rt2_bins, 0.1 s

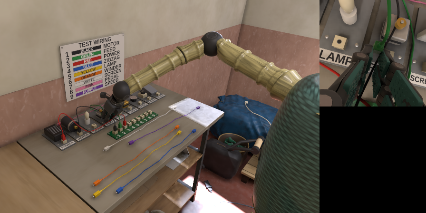R 948 -136 52, 49 -10 -86, -20 -98 0, 12. Base. Camera 239 750 773, 36 -79 -50, -89 -46 7

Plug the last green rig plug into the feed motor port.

0 126 123 128 128 128 128 254 128 128 128
